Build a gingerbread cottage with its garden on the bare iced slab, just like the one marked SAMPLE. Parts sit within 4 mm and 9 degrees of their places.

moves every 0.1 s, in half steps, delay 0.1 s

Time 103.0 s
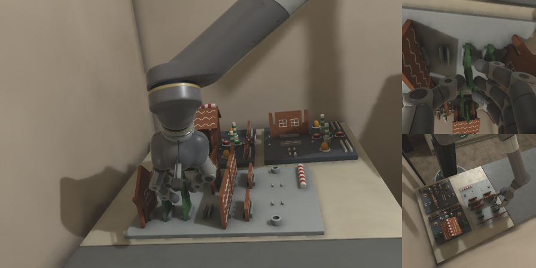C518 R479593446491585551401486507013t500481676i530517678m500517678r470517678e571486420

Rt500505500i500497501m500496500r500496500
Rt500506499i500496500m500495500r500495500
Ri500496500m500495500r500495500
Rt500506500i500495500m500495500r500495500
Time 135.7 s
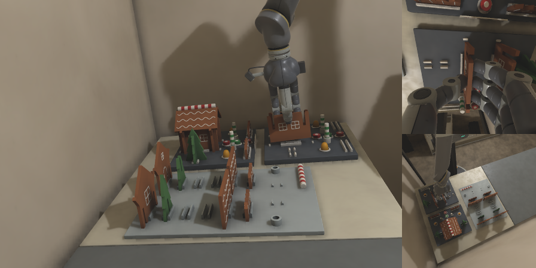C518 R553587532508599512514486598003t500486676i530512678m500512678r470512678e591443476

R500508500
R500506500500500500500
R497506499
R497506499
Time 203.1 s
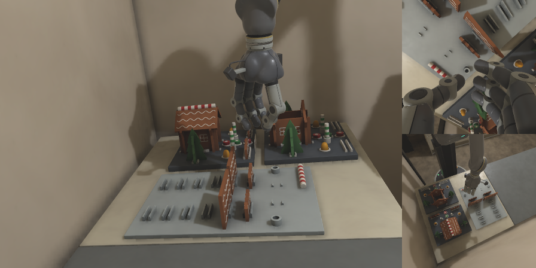C518 R525573478494599509440489579013t500481676i530517678m500517678r470516678e597436451

R459504446498464501500
R461506445498464501500
R460508444499464503500
R458512445501464502500
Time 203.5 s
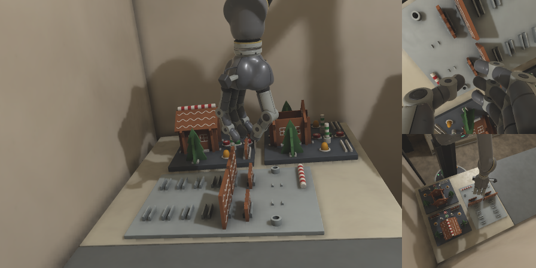C518 R517574467492599507422490562013t500481676i530517678m500517678r470516678e594438450

R459514446501464502500
R459514446499464503500
R461512445499464503500
R462516447500466504500
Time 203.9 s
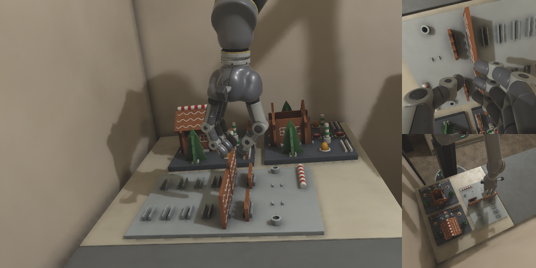C518 R507577452489599504407488535013t500481676i530517678m500517678r470516678e588444448

R467524454502472504500
R476530467501480502500
R488530484
R499526498
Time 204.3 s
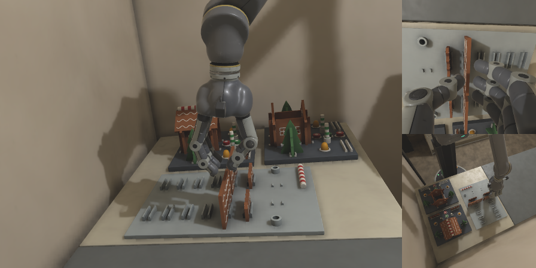C518 R501583443487599503402487516013t500481676i530517678m500517678r470516678e584449446

hold
R500502500
hold
R500500500500498500500
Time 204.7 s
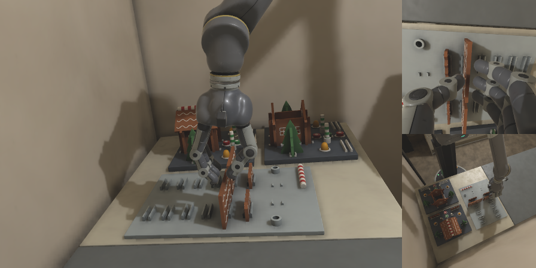C518 R501585443487599502402487516013t500481676i530517678m500517678r470516678e583450446

hold
hold
R499510503500502500500
R500524504500504500500
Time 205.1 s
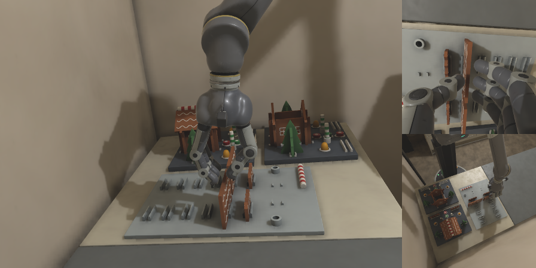C518 R501585443487599502402487516013t500481676i530517678m500517678r470516678e582451446

R499532503
R500534500
R500526500
R500516500
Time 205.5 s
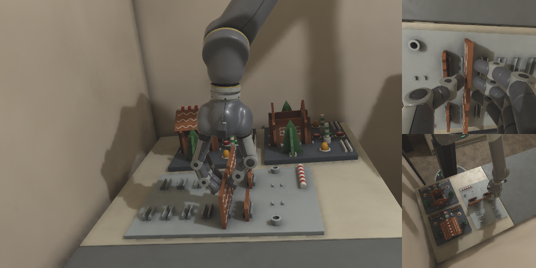C518 R501592444487599502402487517013t500481676i530517678m500517678r470516678e580454446

hold
R500502500
hold
hold
Rt500504500i500497500m500496500r500495500
